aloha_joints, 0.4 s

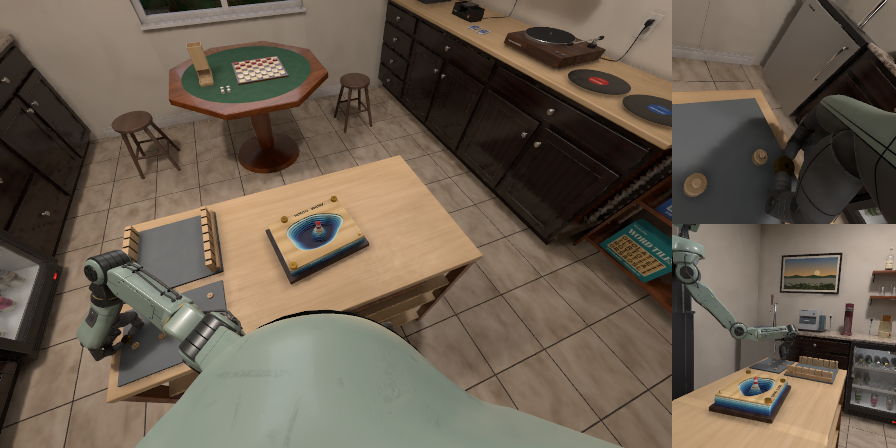R joints -52 37 61 37 -93 -83, 353 556 13, 0 0 -100, -75 67 0, 8, tips 23 36 128, 24 74 130, 8 54 76, -13 51 68. Torso joints 624. Base. Camera 103 -10 796, 59 -9 -81, -15 -99 0
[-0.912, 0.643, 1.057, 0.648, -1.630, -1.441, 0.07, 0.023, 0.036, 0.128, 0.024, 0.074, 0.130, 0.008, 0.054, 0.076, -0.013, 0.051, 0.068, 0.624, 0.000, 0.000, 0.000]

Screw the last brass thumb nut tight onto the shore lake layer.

[-0.819, 0.548, 1.289, 0.654, -1.728, -1.345, 0.00, 0.023, 0.042, 0.126, 0.025, 0.068, 0.127, 0.008, 0.054, 0.076, -0.013, 0.051, 0.067, 0.625, 0.000, 0.000, 0.000]
